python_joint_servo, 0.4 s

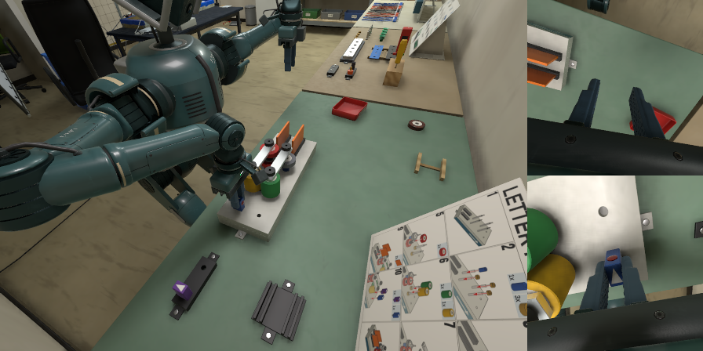R joints 117 57 -115 131 -80 79 70, 335 -210 74, 0 0 -100, 1 -100 0, 17. L joints 115 68 -74 128 -56 113 -107, 284 265 243, 1 0 -100, -9 100 0, 37. Torso joints 285. Base. Camera 587 -521 542, -34 63 -70, 90 44 -5
right.servo_j([2.044, 0.997, -2.015, 2.294, -1.405, 1.384, 1.216])
right.gripper.move(0.017)
left.servo_j([2.016, 1.193, -1.298, 2.236, -0.986, 1.978, -1.863])
left.gripper.move(0.037)
torso.move(0.285)
base.move(0.000, 0.000, 0.000)

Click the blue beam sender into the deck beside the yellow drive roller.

right.servo_j([2.039, 0.990, -2.016, 2.290, -1.404, 1.387, 1.227])
right.gripper.move(0.032)
